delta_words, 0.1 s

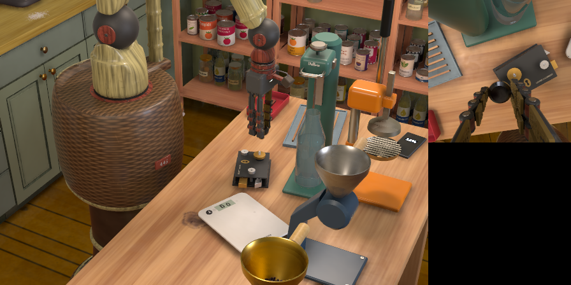R 125 996 1665, 1 100 1, -59 1 -81, 40. Camera 1116, 0 53 85, 100 1 0

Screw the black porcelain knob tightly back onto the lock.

R left 5 down 7 near 27 tipnear 1 close 4
